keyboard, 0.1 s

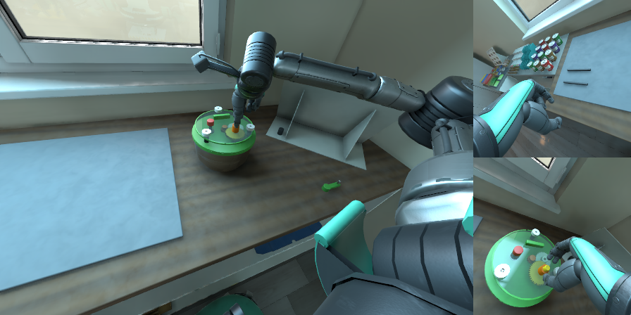R 34 266 433, -3 100 8, 9 -8 99, 30, tips 15 24 124, 24 69 125, 6 69 125, -10 40 66, -22 39 60. L -525 237 -80, 1 100 0, 91 -1 -42, 21, tips 15 -22 125, 15 -72 125, 7 -43 74, -10 -40 66, -22 -39 60. Base. Head -35 35. Camera 448, 8 70 71, 99 -12 0

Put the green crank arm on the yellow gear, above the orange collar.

R> r2 L> r2 x1
